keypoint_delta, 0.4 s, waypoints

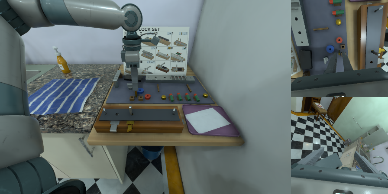R -73 -94 -270, -86 51 -4, -34 -52 78, 128. L -46 282 430, 1 100 0, 4 0 -100, 22. Base. Head 22 39. Camera 348, 0 63 78, 100 0 0

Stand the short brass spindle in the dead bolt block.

R500500500499500500500500500 L500523500500499499501499499 B500500500 E499500
